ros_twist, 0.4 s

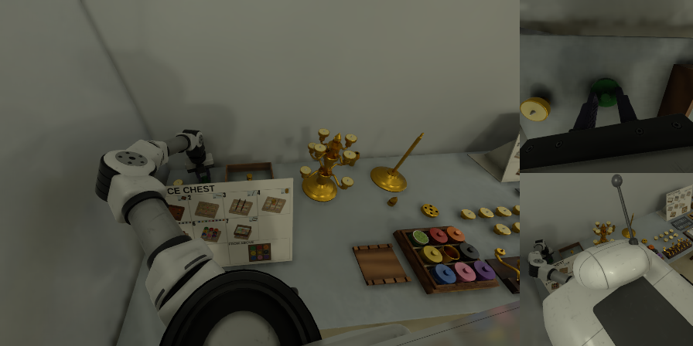R 861 114 22, -1 1 -100, 12 -99 -1, 30. Base. Head -12 48. Camera 247 -16 694, 65 -14 -74, -21 -98 0

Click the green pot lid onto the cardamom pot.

twist: {linear: {x: 0.000, y: 0.000, z: 0.000}, angular: {x: 0.00, y: 0.00, z: 0.00}}
gripper: {position: 0.000}
cmd_vel: {linear: {x: 0.000, y: 0.000}, angular: {z: 0.000}}
head: {pan: 0.00, tilt: 0.00}
